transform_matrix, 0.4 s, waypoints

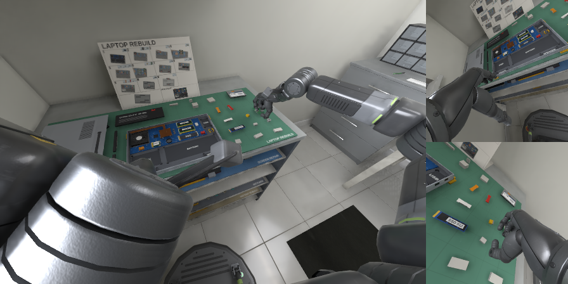R 605 -336 63, 2 1 -100, 98 18 2, 14, tips 17 27 107, 17 67 107, 6 43 74, -10 40 66, -21 39 60. L 259 61 171, 0 0 -100, -90 -43 0, 96, tips 15 12 123, 21 -106 124, 4 -106 125, -13 -107 122, -28 -104 102. Base. Head -11 41. Camera 135 -18 456, 65 -15 -75, -20 -98 2
right matrix: -0.179 0.984 0.019 0.605 0.984 0.179 0.010 -0.336 0.006 0.020 -1.000 0.063; gripper: 0.014; thumb: 0.017 0.027 0.107; index: 0.017 0.067 0.107; middle: 0.006 0.043 0.074; ring: -0.010 0.040 0.066; little: -0.021 0.039 0.060
left matrix: 0.429 -0.903 -0.002 0.259 -0.903 -0.429 -0.001 0.061 0.000 0.002 -1.000 0.171; gripper: 0.096; thumb: 0.015 0.012 0.123; index: 0.021 -0.106 0.124; middle: 0.004 -0.106 0.125; ring: -0.013 -0.107 0.122; little: -0.028 -0.104 0.102
base: 0.000 0.000 0.000
head: -0.199 0.722

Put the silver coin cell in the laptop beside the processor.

right matrix: -0.187 0.982 0.005 0.611 0.982 0.187 0.003 -0.403 0.002 0.006 -1.000 0.040; thumb: 0.017 0.027 0.106; index: 0.017 0.068 0.107
left matrix: 0.430 -0.903 -0.001 0.259 -0.903 -0.430 -0.003 0.061 0.002 0.003 -1.000 0.171
